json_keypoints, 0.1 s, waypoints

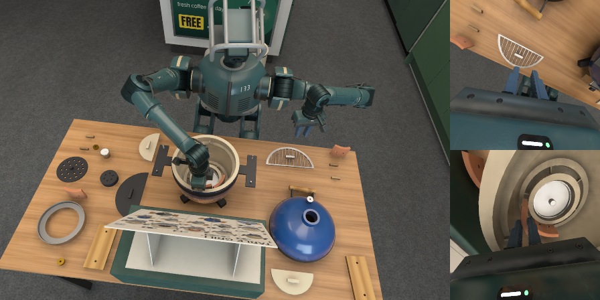R 488 -61 912, 0 7 -100, -100 0 0, 12. L 256 302 1001, 2 0 -100, 25 -97 0, 24. Base. Camera 963 19 1879, -56 -1 -83, -10 99 5
{"right": {"points": [487.8, -68.6, 1032.0, 504.4, -60.8, 912.3, 472.0, -60.7, 912.2]}, "left": {"points": [253.9, 302.5, 1121.0, 261.5, 281.0, 1001.1, 250.2, 324.0, 1000.9]}, "base": [0.0, 0.0, 0.000]}

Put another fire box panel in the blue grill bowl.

{"right": {"points": [485.9, -69.4, 1030.3, 496.2, -61.6, 910.6, 476.1, -61.5, 910.5]}, "left": {"points": [254.5, 302.7, 1120.8, 262.1, 280.7, 1001.0, 251.0, 323.8, 1000.7]}, "base": [-0.2, 0.1, 0.000]}
